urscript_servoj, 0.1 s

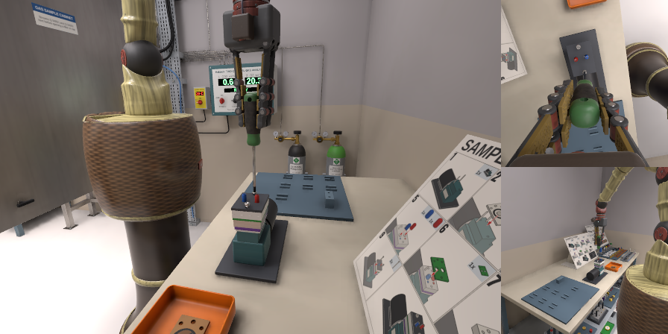R joints 47 13 30 88 0 49 65, 416 -421 296, -1 0 -100, -92 39 1, 30. Torso joints 412. Camera 426 -908 336, -4 96 -28, 100 3 -3
servoj([0.8284, 0.2185, 0.5291, 1.5432, -0.0066, 0.8559, 1.1427])
rq_move(197)
set_torso([0.412])

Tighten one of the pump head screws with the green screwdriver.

servoj([0.8311, 0.2189, 0.5335, 1.5466, 0.0027, 0.8473, 1.6572])
rq_move(255)
